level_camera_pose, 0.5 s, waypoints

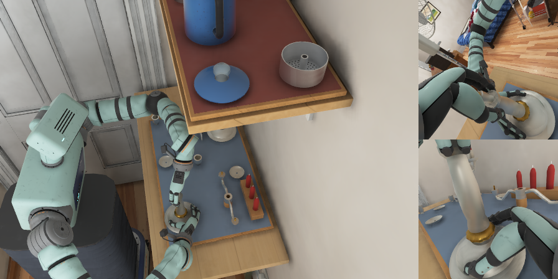R -131 1237 647, -45 50 74, 83 -7 56, 81, tips 13 -7 102, 20 89 104, 5 90 105. L -134 1105 649, 0 100 1, 22 -1 98, 36, tips 13 -15 105, 21 -63 105, 5 -64 105. Base. Camera 1273, -2 78 63, 100 3 0
R467809412455550574583493556081t500500500i500500500m500500500 L467776412500600501522499598036t500500500i500500500m500500500 B500500500

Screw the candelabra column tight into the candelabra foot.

R467810412455550574583493556080t496502500i500499501m499497501 L466776412500600500425500566040t500503500i500498500m500499500
